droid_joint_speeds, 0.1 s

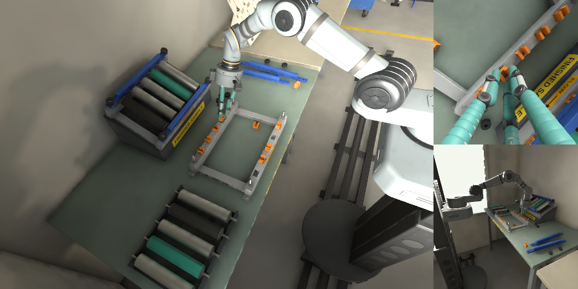R joints -6 19 61 70 9 61 -47, 693 9 88, 7 33 -94, -4 94 33, 19. Torso joints 865. Base. Camera 329 596 799, 35 -49 -80, -88 -47 -10

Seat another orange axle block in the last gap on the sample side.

[0.01, -0.01, 0.03, -0.04, -0.01, 0.01, 0.01, 0.91, 0.000, 0.000, 0.000, 0.00]
